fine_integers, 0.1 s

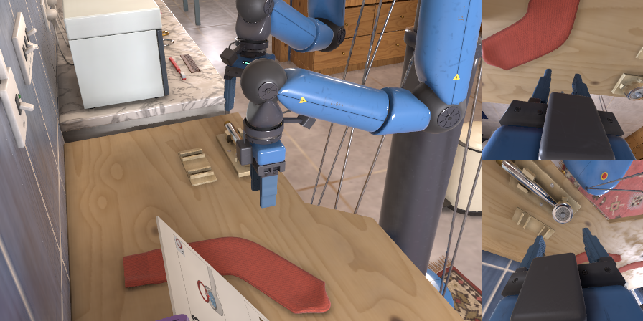R 327 -70 157, 11 9 -99, -79 61 -4, 75. L 367 163 100, 0 0 -100, 0 -100 0, 43. Base. Camera 586 830 636, -22 -81 -55, -96 27 -2
32684,-6981,15671,-13240,26931,432,7529,36653,16331,9956,-31404,-1,-66,4332,0,0,0

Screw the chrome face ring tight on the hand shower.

32716,-6974,16180,-13210,26897,427,7529,36667,16338,9948,-31405,0,-63,4332,-13,4,-1
